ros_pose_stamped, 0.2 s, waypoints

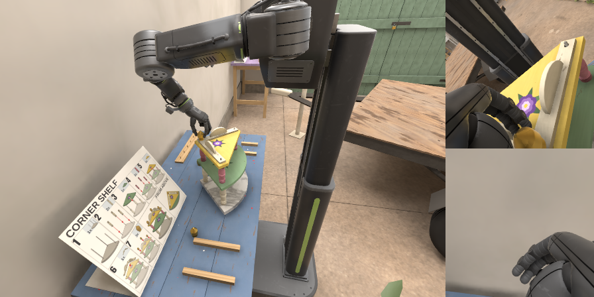R 421 -381 471, 14 52 -85, 96 -26 0, 30, tips 13 18 104, 17 61 105, 3 60 105, -10 61 102, -24 62 92. L 359 3 286, 1 0 -100, 100 6 1, 22, tips 12 -20 104, 20 -54 106, 5 -54 105, -8 -34 55, -18 -33 50. Base. Camera 87 742 729, 20 -81 -55, -98 -21 -4
right_pose: {position: {x: 0.4206, y: -0.3808, z: 0.4711}, orientation: {x: -0.763, y: -0.583, z: -0.221, w: 0.169}}
right_gripper: {position: 0.0304}
right_thumb: {thumb_x: 0.0129, thumb_y: 0.0177, thumb_z: 0.1044}
right_index: {index_x: 0.0171, index_y: 0.0609, index_z: 0.1053}
right_middle: {middle_x: 0.0033, middle_y: 0.0604, middle_z: 0.1051}
right_ring: {ring_x: -0.0101, ring_y: 0.0609, ring_z: 0.1023}
right_little: {little_x: -0.0236, little_y: 0.0623, little_z: 0.0920}
left_pose: {position: {x: 0.3593, y: 0.0028, z: 0.2858}, orientation: {x: 0.685, y: 0.728, z: 0.003, w: 0.001}}
left_gripper: {position: 0.0217}
left_thumb: {thumb_x: 0.0121, thumb_y: -0.0200, thumb_z: 0.1044}
left_index: {index_x: 0.0204, index_y: -0.0543, index_z: 0.1060}
left_middle: {middle_x: 0.0054, middle_y: -0.0544, middle_z: 0.1051}
left_ring: {ring_x: -0.0079, ring_y: -0.0337, ring_z: 0.0547}
left_little: {little_x: -0.0180, little_y: -0.0329, little_z: 0.0496}
base: {forward: 0.0000, left: 0.0000, turn_left: 0.000}

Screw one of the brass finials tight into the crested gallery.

right_pose: {position: {x: 0.4210, y: -0.3804, z: 0.4711}, orientation: {x: -0.764, y: -0.583, z: -0.220, w: 0.168}}
right_gripper: {position: 0.0308}
right_index: {index_x: 0.0171, index_y: 0.0613, index_z: 0.1051}
right_middle: {middle_x: 0.0033, middle_y: 0.0599, middle_z: 0.1051}
right_ring: {ring_x: -0.0100, ring_y: 0.0602, ring_z: 0.1022}
right_little: {little_x: -0.0236, little_y: 0.0625, little_z: 0.0920}
left_pose: {position: {x: 0.3596, y: 0.0028, z: 0.2855}, orientation: {x: 0.685, y: 0.729, z: 0.001, w: 0.002}}
left_gripper: {position: 0.0067}
left_thumb: {thumb_x: 0.0139, thumb_y: -0.0297, thumb_z: 0.1026}
left_index: {index_x: 0.0196, index_y: -0.0496, index_z: 0.1044}
left_middle: {middle_x: 0.0054, middle_y: -0.0505, middle_z: 0.1035}
left_ring: {ring_x: -0.0079, ring_y: -0.0336, ring_z: 0.0517}
left_little: {little_x: -0.0170, little_y: -0.0329, little_z: 0.0476}
base: {forward: 0.0001, left: 0.0001, turn_left: 0.000}
